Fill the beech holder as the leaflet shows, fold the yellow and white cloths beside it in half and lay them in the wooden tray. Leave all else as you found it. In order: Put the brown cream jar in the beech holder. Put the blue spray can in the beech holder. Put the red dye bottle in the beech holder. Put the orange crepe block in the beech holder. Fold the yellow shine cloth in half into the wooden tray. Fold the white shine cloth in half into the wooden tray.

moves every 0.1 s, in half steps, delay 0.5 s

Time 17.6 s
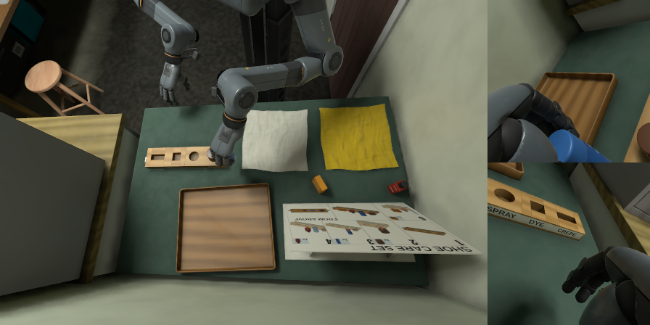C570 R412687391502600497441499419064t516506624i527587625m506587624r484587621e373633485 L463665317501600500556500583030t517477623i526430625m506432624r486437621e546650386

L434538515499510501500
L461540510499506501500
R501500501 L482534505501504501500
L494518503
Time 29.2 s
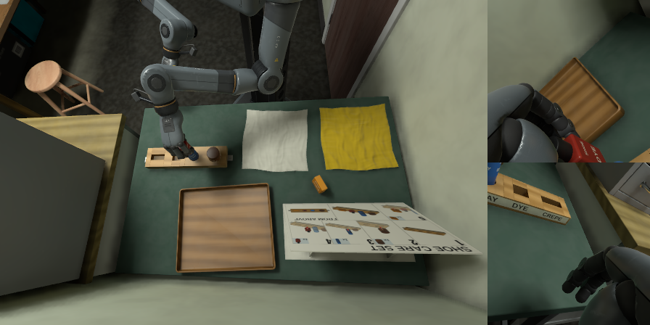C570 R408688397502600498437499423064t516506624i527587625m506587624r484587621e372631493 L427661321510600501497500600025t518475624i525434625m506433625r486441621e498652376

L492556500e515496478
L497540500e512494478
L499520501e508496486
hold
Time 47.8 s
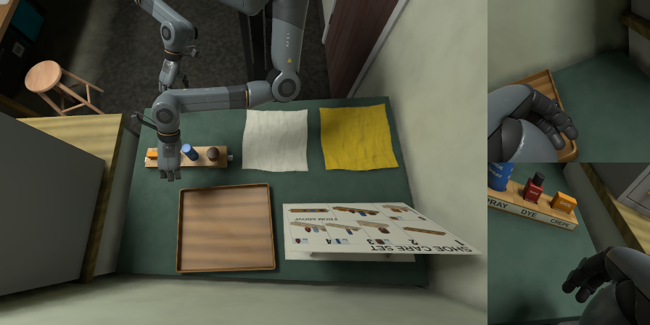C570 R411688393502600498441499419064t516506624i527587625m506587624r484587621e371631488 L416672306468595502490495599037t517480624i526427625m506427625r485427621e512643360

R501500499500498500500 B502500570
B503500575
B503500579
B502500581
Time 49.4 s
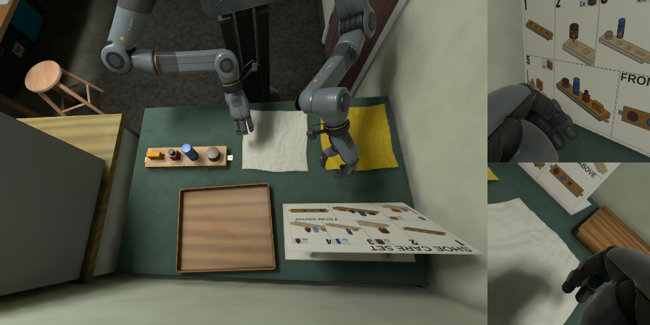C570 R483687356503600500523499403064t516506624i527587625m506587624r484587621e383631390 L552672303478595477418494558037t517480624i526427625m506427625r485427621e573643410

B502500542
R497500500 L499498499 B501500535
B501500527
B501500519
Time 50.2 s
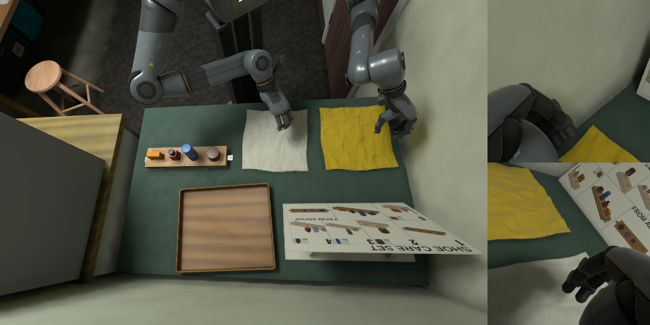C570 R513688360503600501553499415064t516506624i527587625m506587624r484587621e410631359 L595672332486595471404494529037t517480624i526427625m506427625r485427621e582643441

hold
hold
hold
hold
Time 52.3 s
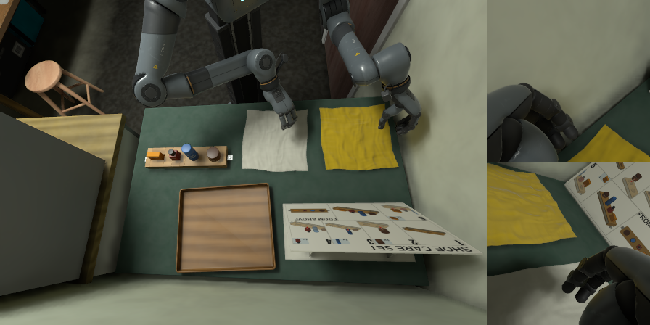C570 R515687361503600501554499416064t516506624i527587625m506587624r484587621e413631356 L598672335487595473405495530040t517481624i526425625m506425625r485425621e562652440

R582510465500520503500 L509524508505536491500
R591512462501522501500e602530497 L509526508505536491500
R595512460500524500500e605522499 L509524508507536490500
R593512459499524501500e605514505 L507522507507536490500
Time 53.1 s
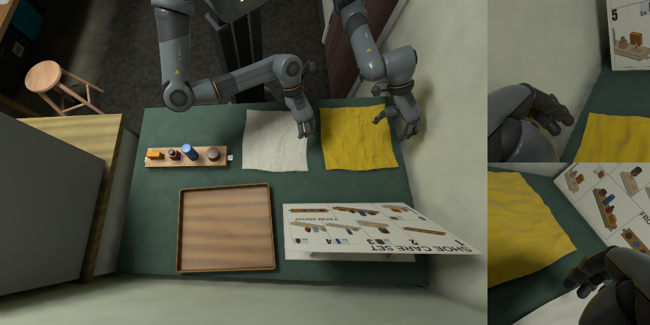C570 R534690352501600501539501408078t516499624i528593625m506594624r483594621e434640355 L602682338489598486430502572078t517500624i528406625m506406625r483406621e574650450

R515502492 L504520507505532491500
L503516506504528493500
L503514506504522496500
L503508503503514497500
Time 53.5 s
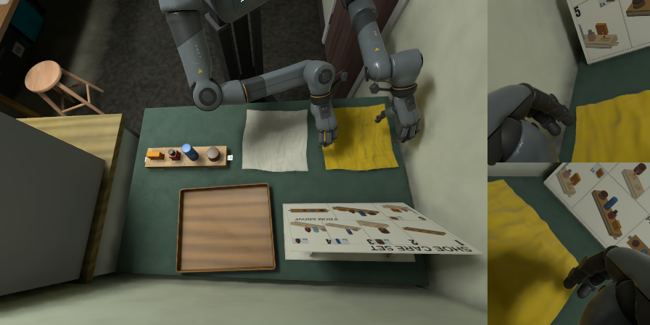C570 R552693344500600501524501403078t516499624i528593625m506594624r483594621e455642356 L604687339493600494452502588078t517500624i528406625m506406625r483406621e580647452

L501504501
L500502500500502500500
hold
L500498500
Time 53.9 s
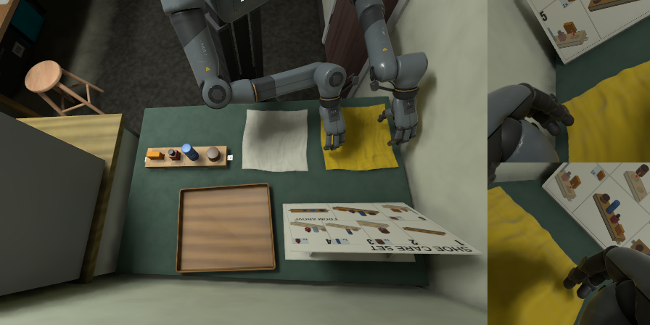C570 R557694342500600501521501402078t516499624i528593625m506594624r483594621e461642357 L605692341499600499476501597078t517500624i528406625m506406625r483406621e585643453

hold
hold
R500510500500502500500 L500510500
R500520500 L499520499
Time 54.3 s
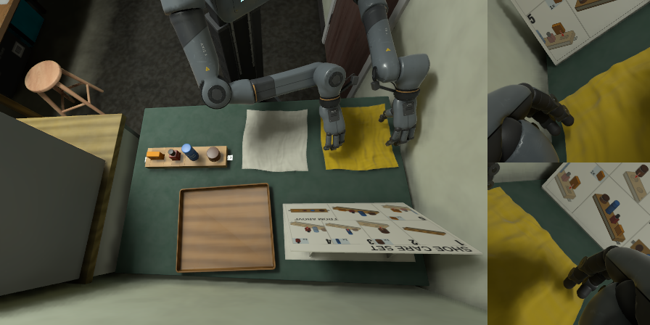C570 R557694342501600501521500402078t516499624i528593625m506594624r483594621e460642357 L606693341501600500482500598078t517500624i528406625m506406625r483406621e586642453

R500528500 L499528499
R501532499 L499532499500502500500
R500528500 L499528499
R501520501 L500520500499500499500
R500516500497500500500 L500516500
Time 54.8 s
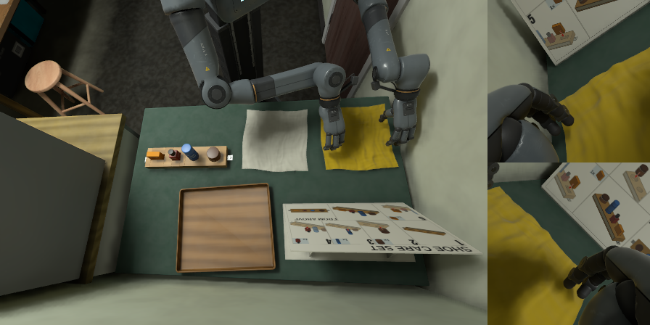C570 R557694342501600500520500402078t516499624i528593625m506594624r483594621e461642357 L606694341501600500482500598078t517500624i528406625m506406625r483406621e586642453

R500514500 L499516501497500500500
R500510500
Rt501500500
L500510500
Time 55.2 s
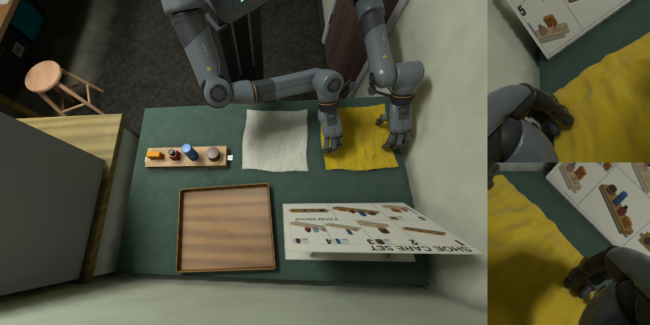C570 R557701341500600501520501402078t516499624i528593625m506594624r483594621e461643359 L606700341500600500483500599078t517500624i528406625m506406625r483406621e585643452

Rm500501501 Lt500501500
hold
R500506500 L500506500
R500502500 L500502500
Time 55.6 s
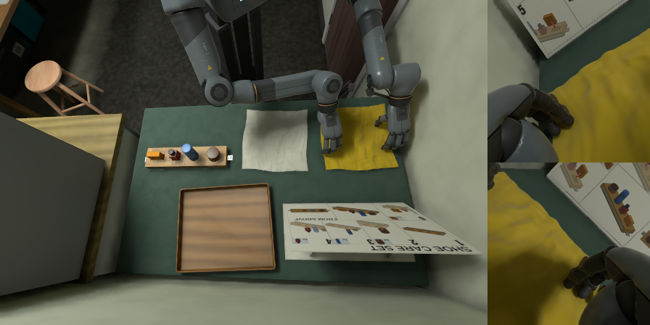C570 R557702342501600499520499402078t516499624i528593625m506594624r483594621e462643360 L606702341501600498483502598078t517500624i528406625m506406625r483406621e584644452

hold
Rt501503500i500498500m500498500r500498500 Lt500499500i500502500m500503500r500503500
Rt500505500i500496500m500495500r500496500 Lt500496500i500504500m500505500r500505500
Rt500505500i500496500r500496500 L501502501i500504500
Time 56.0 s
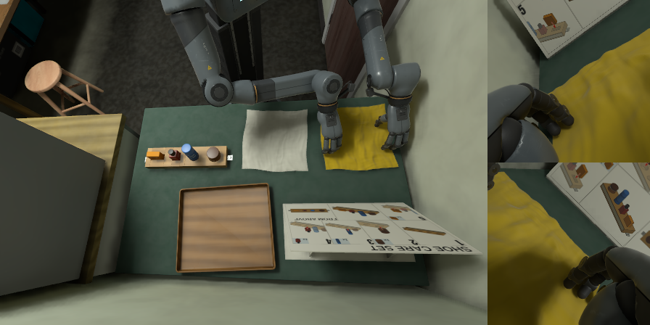C570 R557702341501600499520499402078t516499624i528593625m506594624r483594621e462643360 L606702341501600498483502598078t517500624i528406625m506406625r483406621e584644452

Rt500506500i500496500r500496500 Lt500496500i500504500m500505500r500505500
Rt500506500i500496500m500495500r500496500 L499502501t500496500i500504500m500505500r500505500
Rt500506500i500496500r500495500 Lt500496500i500504500m500505500r500505500
Rt500506500i500496500m500495500r500495500 Lt500496500i500504500m500505500r500505500
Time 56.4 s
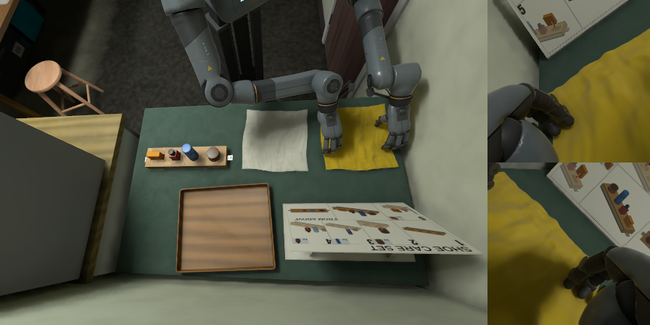C570 R557702341500600499520499402076t517500624i528592625m506593625r483593621e462644360 L606702341501600498483502598077t517500624i528407625m506406625r483408621e584644453

Rt500506500i500495500m500495500r500495500 Lt500496500i500504500m500505500r500505500
Rt500506500i500495500m500495500r500495500 Lt500496500i500505500m500505500r500505500
Rt500506500i500495500m500495500r500495500 Lt500496500i500505500m500505500r500505500
Rt500506500i500495500m500495500r500495500 Lt500495500i500505500m500505500r500505500
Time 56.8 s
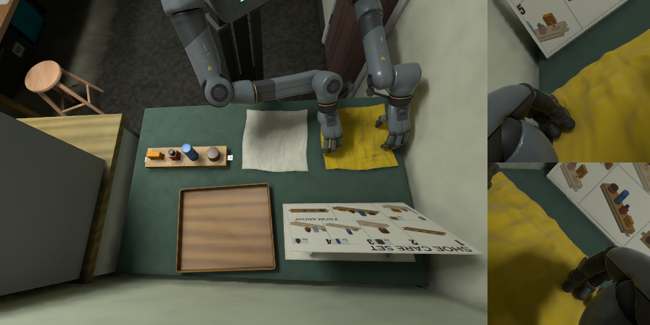C570 R557702341500600499520499402068t517504623i527587625m506590625r484587621e462643360 L606701341501600498483502599068t517496624i527413625m506410625r484414621e584644453

Ri500495500m500495500r500495500 Li500505500m500505500r500505500
Rt501506500i500495500m500495500r500495500 Lt500495500i500505500m500505500r500505500
Ri500495500m500495500r500495500 Lt500495500i500505500m500505500r500505500
Rt501505500i499495500m500495500r500494500 Lt500495500i499505500m500505500r500505500
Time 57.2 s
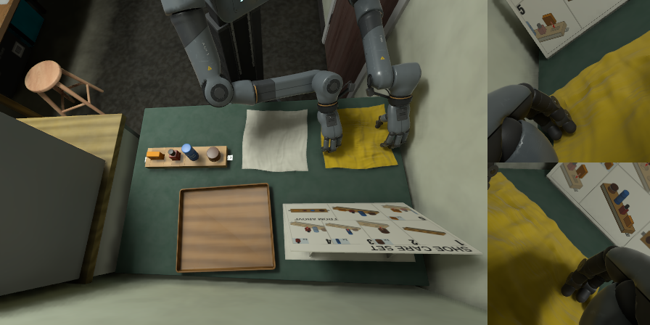C570 R557702341501600499520499402060t516508623i527581625m506587625r484581621e462643360 L606701341501600499483502599061t516493624i527418625m506413625r485421621e584644453

Rt500505500i499495500m500495500r500495500 Lt500495500i499506500m500505500r500505500
Ri499494500m500495500r500494500 Lt500495500i499506500m500505500r500505500
Rt500505501i499494500m500495500r500494500 Lt500495500i499506500m500505500r500505500
Rt500506500i499494499m500494499r501494500 Lt501494500i499506500m500506500r500505500
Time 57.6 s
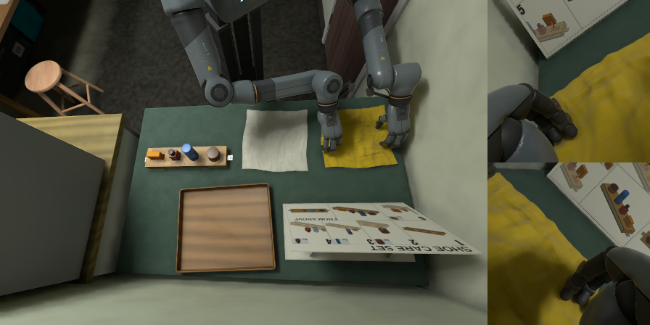C570 R557702341501600499520499402052t516511623i526575625m506584625r485575621e462643360 L606701341501600499483502599053t516490624i526424625m506416625r485427621e584644453

Ri499494500m500494500r501494500 L501502499t501494500i499506500m500506500r500505500
R499504499t501507500i500495500m500495500r501494500 Lt500494500i499507500m500506500r500505500
Rt501502500i500495500m500495500r501494500 Lt500494500i499507500m500506500r500505500
Ri499494500m500494500r501494500 Lt500494500i499508499m500506500r500505500
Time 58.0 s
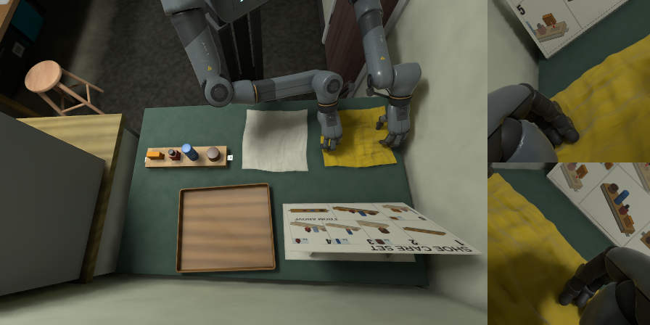C570 R557702341501600499520499402044t516513623i525568625m506580625r486568621e462643360 L606701341501600499483502599044t516486624i526431625m506420625r486433621e584644453

Ri499494500m500495500r501494500 Lt500494500i499510499m500506500r500505500
Ri499493500m500495500r501494499 L501502501t500493500i499509499m500506500r500505500
R500502500i499492499m500494500r501494499 Lt500493500i499508499m500506500r500505500
Ri499491499m500495500r500494500 Lt501493499i499508498m500506499r500505500
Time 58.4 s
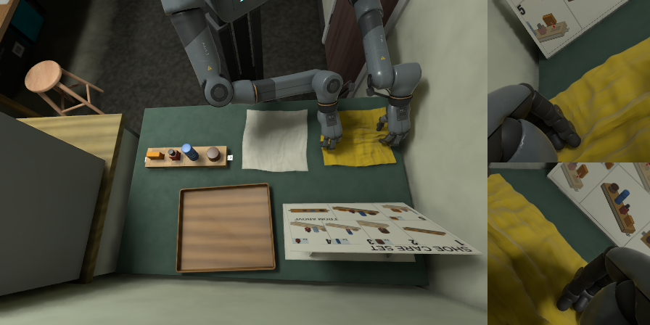C570 R557702342501600500520500402036t516515624i525562625m506574625r486560621e462644360 L606701341501600498483502599032t517480624i525437626m506428625r486439621e584644452

R499502501i499491498m500494500 L500500500t500493500m500506500r500506500
Rm500494500 Lt500493500m500506500
Rm500494500 Lt500494500m500505500
Rm500494500 Lt500492499m500506499
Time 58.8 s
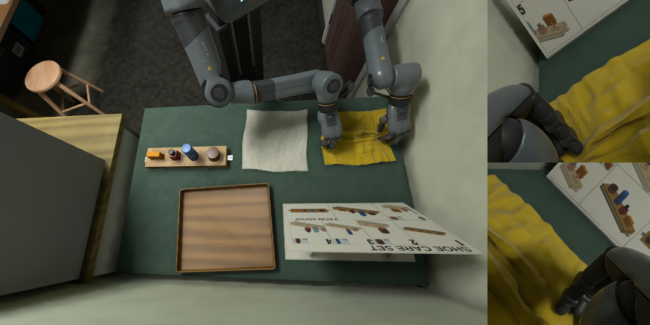C570 R557702341501600499520499402030t517516624i524557626m506567625r487552621e461643360 L606701341501600499483501598017t516474624i524446625m506435625r487446621e584644452

Rm500494500 Lt500497499m500506499
Rm500493499 Lm500506500
Rm500493499 Li500501500m500505500
Rm500493499 Li500499500m500506499
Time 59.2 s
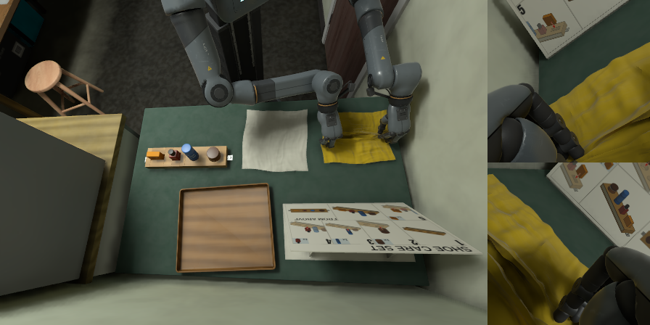C570 R557702341500600499520499402021t517517624i524548624m506560625r487547621e461644360 L606701341501600499483501599006t516468624i524451624m506442625r487452621e584644453

Rt500512499i500499499m500499499 Lt501490497i500503499m500502498
Rt500519497i500495498m500498498 Lt502482495i499508497m500504497
Rt501524495i499492496m500496497 Lt503477493i499510496m500505497
Rt501520495i499492497
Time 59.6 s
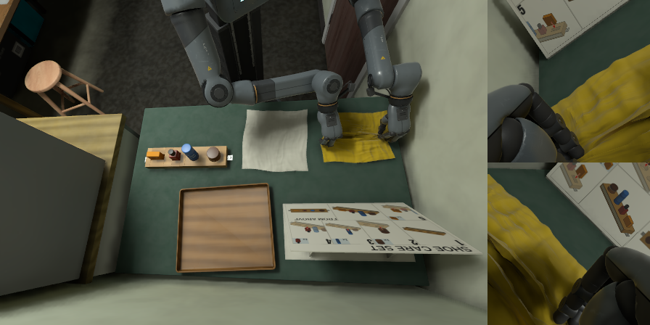C570 R557702341500600499520499402017t517517624i523547624m506553625r487547621e461643360 L606701341501600499483501599002t516467624i524451624m506448625r487452621e584644453

Lt503478492
Rm500497499 Lt503478492
R500500497t502517495m500495499 L500500500m500507496
R500492497 L500494500
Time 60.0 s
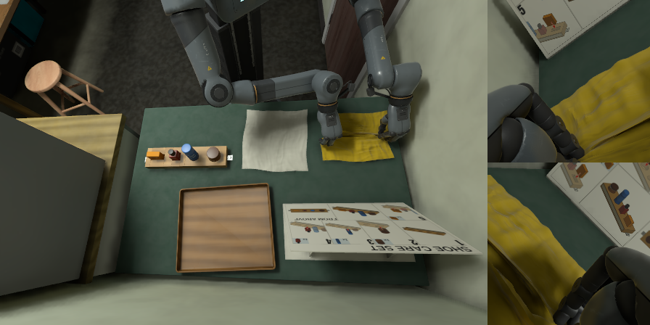C570 R557702342500600500520499402004t517528623i523545623m506550624r487547621e461644360 L606701341501600499483501599000t516466624i524451624m506449625r487452621e584644453

R500484500t502518495e500492492 L501484499
R500474500m500495498 L501472499501500501500m500506497
R500466500 L500464500
R500468500503500500500 L500468500
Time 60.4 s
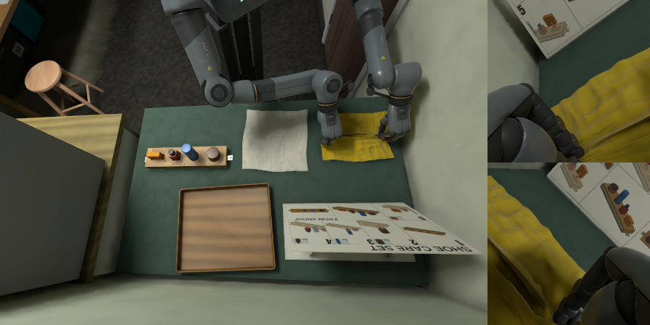C570 R557702342500600500520499402001t516530623i523546623m506548623r487547621e461643360 L606701341501600499483501599000t516465624i524451624m506448625r487452621e584644453

R500476500t502518495 L500476500501500499500
R500488500
hold
Rt502518494m500494497 L500500500
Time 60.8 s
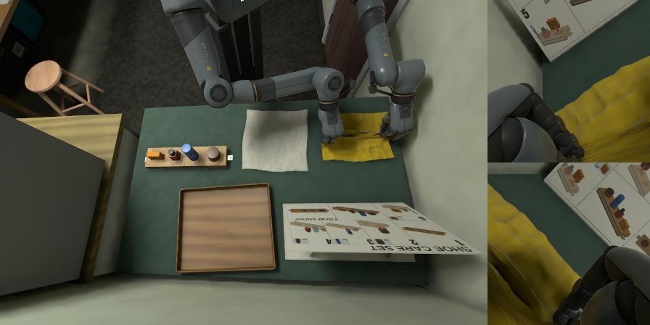C570 R557698341500600500520499402000t516531623i523546624m506547624r487547621e461642358 L606697341500600499483501599000t516464624i524451624m506451624r487452621e585643453

hold
hold
L499498499e481514494
Le460530487
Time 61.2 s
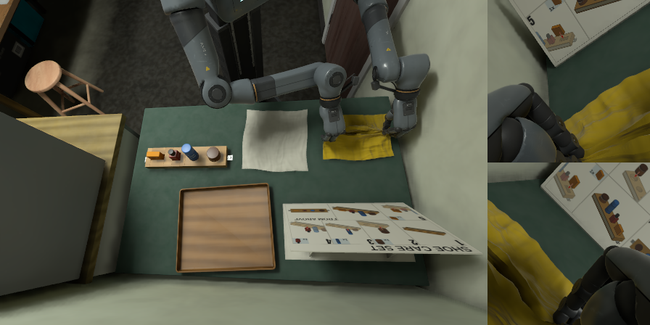C570 R557694341501600501520501402000t516531623i523547624m506548625r487547621e461642357 L606693341501600500483500598000t516464624i524451624m506451624r487452621e586642453

Le447534483
Le444532481
Le444528475
Le455520480
hold
L500500500
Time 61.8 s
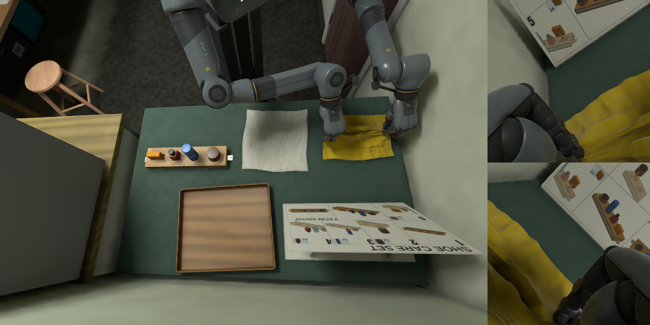C570 R557694341500600501520501402000t516531623i523547624m506548625r487547621e461642357 L606692341501600500483500599000t516464624i524451624m506451624r487452621e582645452

hold
hold
hold
R499486501500502500500 L500486500500504500500
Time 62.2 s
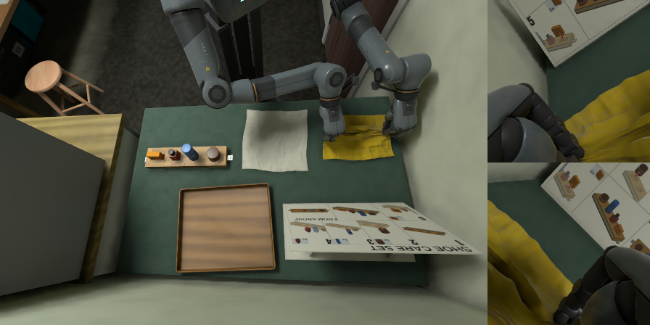C570 R557694341500600501520501402000t516531623i523547624m506548625r487547621e461642357 L606693341500600500483500599000t516464624i524451624m506451624r487452621e571651448

R499470501500506500500 L500470500500508500500
R500448500499508501500 L501448499500514500500
R496430499499510501500e509488487 L500432500500518503500
R481418488e494484478 L486422500500516503500
R464418474500498500500e472482474 L468422503500510500500
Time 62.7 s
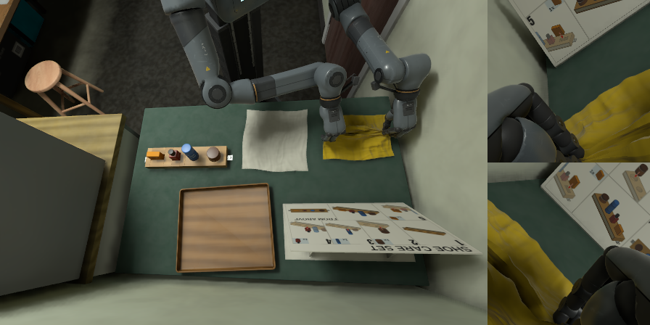C570 R557694341500600501520501402000t516531623i523547624m506548625r487547621e461642357 L606693341501600500483500598000t516464624i524451624m506451624r487452621e571651448

R446430461500486500500e444480469 L446432502500496500500
R435448453501478501500e422476466 L429448502501482501500
R432458447501472501500 L421458503501474501500
R435460447500468500500 L421460503500470500500
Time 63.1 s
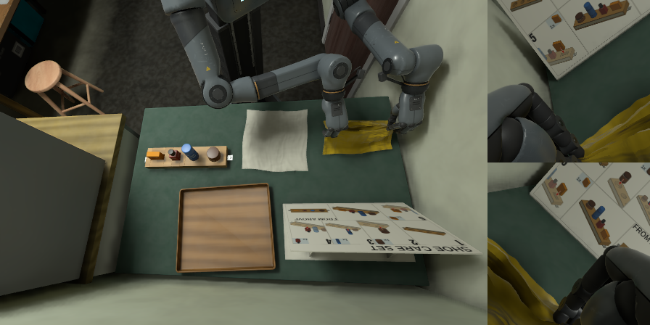C570 R557683341500600500514500401000t516531623i523547624m506548625r487547621e462641356 L606683341500600500492500600000t516464624i524451624m506451624r487452621e575649447

R436460448500466500500 L421462503500466500500
R439460451499466501500 L419460501501466499500e481506485
R445464454500470500500 L424464500501470499500e501496484
R451468459500474500500 L432468499500474500500e508492483
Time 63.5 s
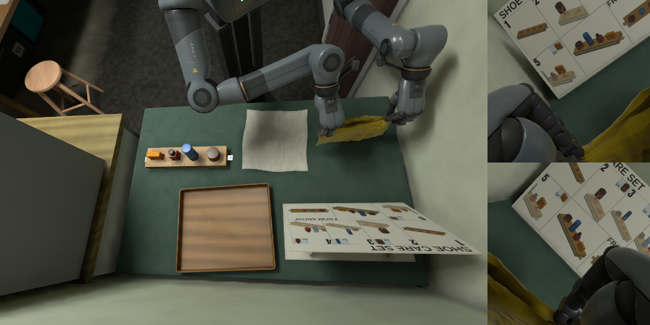C570 R546668334500600500522500403000t516531623i523547624m506548625r487547621e451636350 L595668342500600500490500600000t516464624i524451624m506451624r487452621e573650447

R465476470500480500500 L449476499501480501500e501494482
R480484481500488500500 L466486501501488501500e494498483
R490492490500494500500 L483494501500494500500
hold
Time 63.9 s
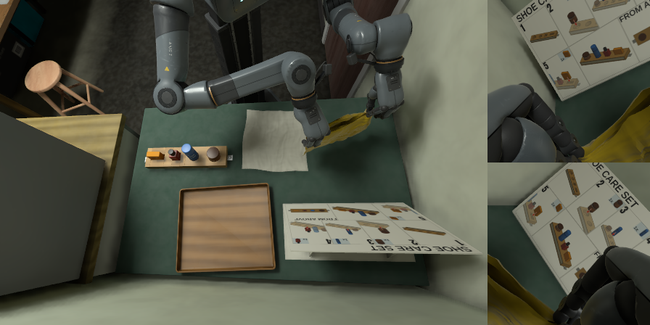C570 R532660323500600500546500411000t516531623i523547624m506548625r487547621e431629346 L578660343500600500467500594000t516464624i524451624m506451624r487452621e565653445

L501500501
hold
hold
hold
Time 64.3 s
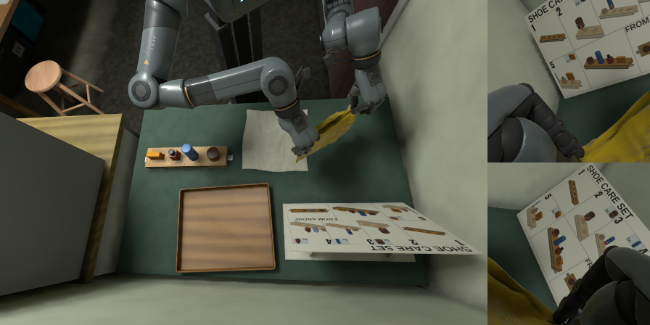C570 R524654316500600500559500419000t516531623i523547624m506548625r487547621e420622346 L566654343500600500453500588000t516464624i524451624m506451624r487452621e565651442

hold
hold
R500500500
Rt502518494 B501500498
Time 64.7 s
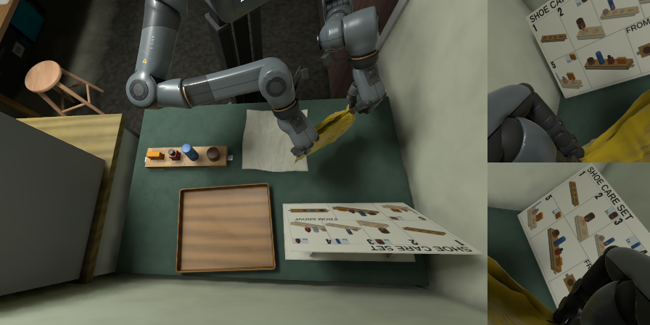C570 R524654316500600500560500420000t517531623i523547624m506548625r487547621e419622346 L565654343500600500452500588000t516464624i524451624m506451624r487452621e565652441

B504500490
B508500477
L500500497 B512500462
R496502496 B516499450
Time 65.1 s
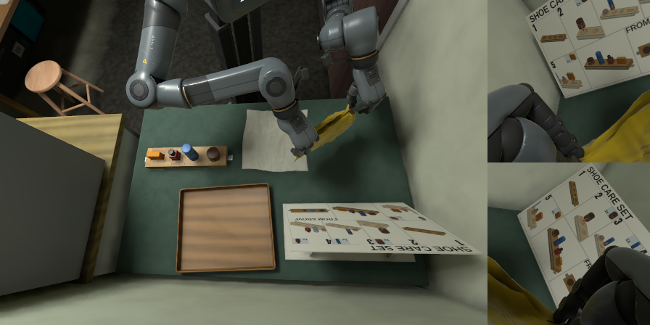C570 R524654316500600500560500420000t517531623i523547624m506548625r487547621e419622346 L565654343500600500452500588000t516464624i524451624m506451624r487452621e565652441

L497500494 B519499441
B522499434
R499500499 L497500500 B524498429
B526498424
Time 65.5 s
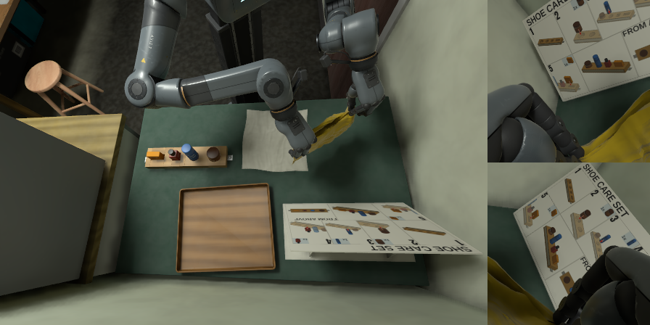C570 R521654314500600500557500418000t517531623i523547624m506548625r487547621e417622346 L563654340500600499454501589000t516464624i524451624m506451624r487452621e566652438

B526498423
B526498425
B525498426
B523498432
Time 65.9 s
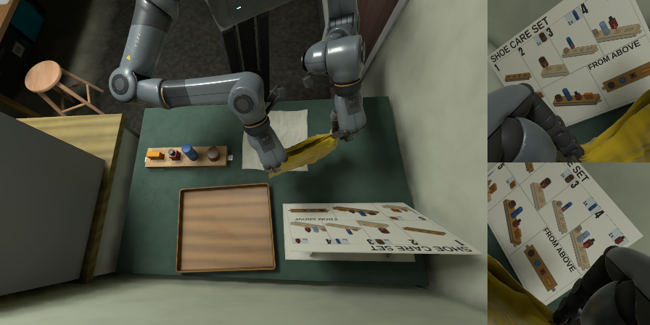C570 R501654302500600500543500410000t516531623i523547624m506548625r487547621e404622352 L547654320500600500470500595000t516463624i524451624m506451624r487452621e566652417

B520498440
B517499450
B514499460
L504500501 B510499471
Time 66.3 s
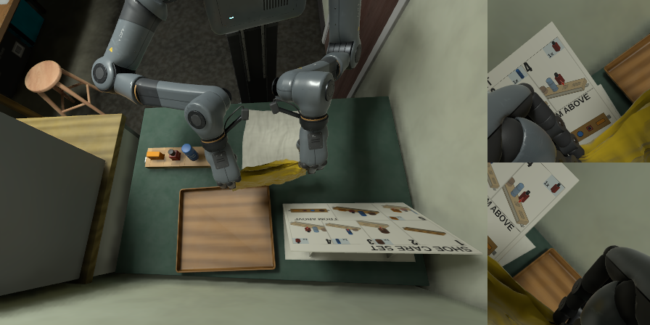C570 R471654292500600500521500402000t516531623i523547624m506548625r487547621e389622362 L521654299500600500492500600000t516463624i524451624m506451624r487452621e561652389

R504498501 B506499482
L504498501
hold
hold
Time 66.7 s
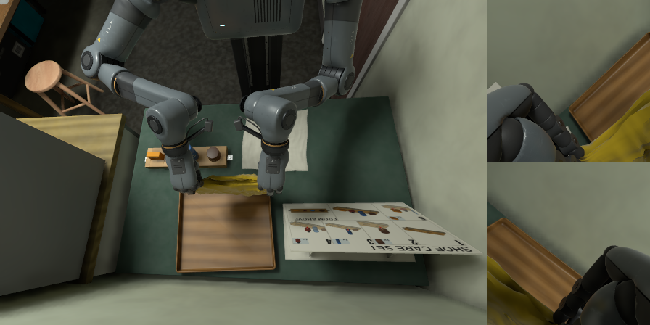C570 R446654289500600500502500400000t516531623i523547624m506548625r487547621e378622374 L496654286500600500511500599000t515463624i524452624m506451624r487452621e553652367

L501500501
hold
hold
hold
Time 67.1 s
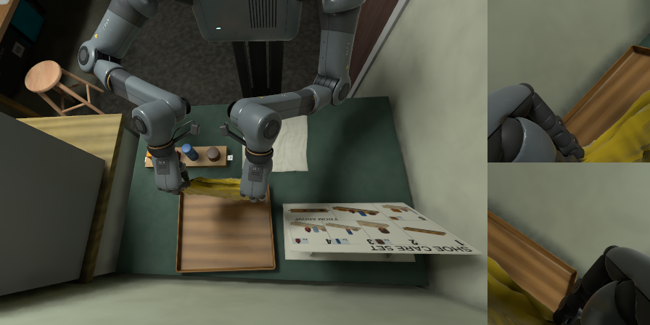C570 R438654288500600500496500400000t516531623i523547624m506548625r487547621e376622377 L488654283500600500517500599000t515463624i524452624m506451624r487452621e549652360

hold
B500500500
hold
hold
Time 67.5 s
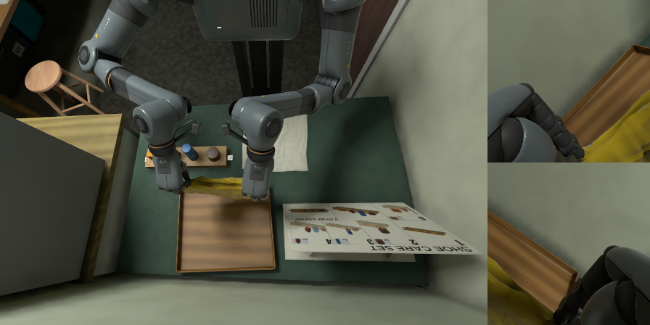C570 R439654289500600500496500400000t516531623i523547624m506548625r487547621e376622377 L488654284500600500517500599000t515463624i524452624m506451624r487452621e550652361

hold
hold
hold
R495508490500496500500 L494508497500496500500e503498497
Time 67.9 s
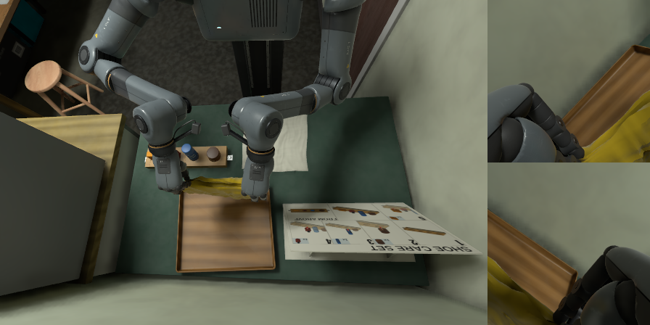C570 R439654289500600500496500400000t516531623i523547624m506548625r487547621e376622377 L488654284500600500517500599000t515463624i524452624m506451624r487452621e549652361

R488520478500492500500 L488520492500492500500e505494491
R479534464500486500500 L481534488500488500500e505492486
R474548454500482500500 L475546482500484500500e493496490
R477560457500484500500 L478558482500484500500e486502500
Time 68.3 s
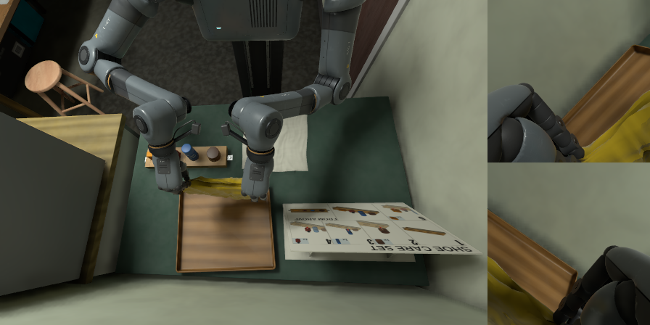C570 R439654289500600500496500400000t516531623i523547624m506548625r487547621e376622377 L488654284500600500517500599000t515463624i524452624m506451624r487452621e549652361

R485568467500488500500 L483568486500488500500e499502501
R492572476 L494572486e509500503
R499572480 L501570482e507500504
R503566473 L503564473e503500500
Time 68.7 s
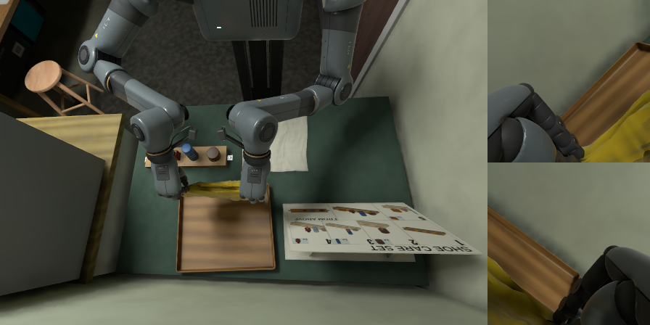C570 R436658284500600500502500400000t516531623i523547624m506548625r487547621e376621377 L486658282500600500511500599000t515463624i524452624m506451624r487452621e550651359

R503560462 L504556460
R503552453 L504550452e498488479
R503548450499498499500 L504546449e499482472
R504546449 L507546449
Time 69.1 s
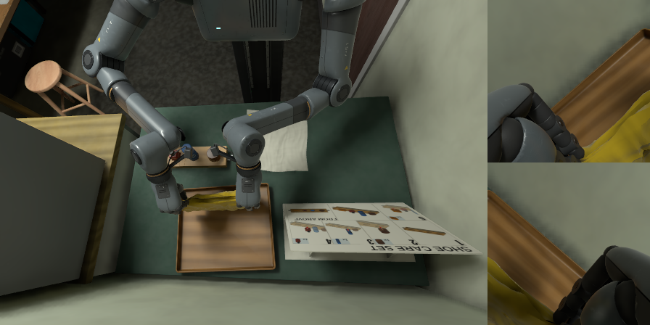C570 R433672277500600501511501401000t516531623i523547624m506548625r487547621e378624375 L482672278501600500503500600000t515463624i524452624m506451624r487452621e549651359

R504542449 L505542450
R504532452 L503532450
R503524453 L503522450e489476465
R503516450 L504516449e494468459
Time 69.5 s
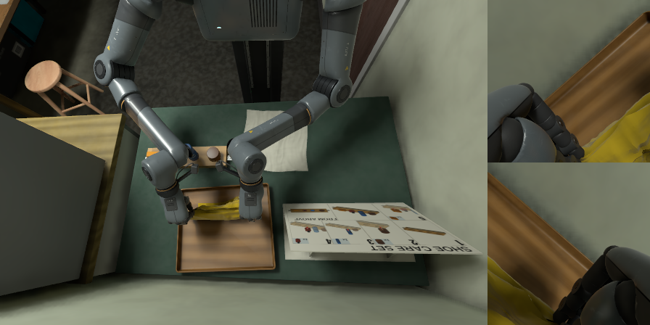C570 R433686269500600501511501401000t516531623i523547624m506548625r487547621e385629371 L483685271501600500503500600000t515463624i524452624m506451624r487452621e549649357

R504510449 L507510449e489468462
R504508452 L504508452
R503508459 L503508456
R500512467 L503510465
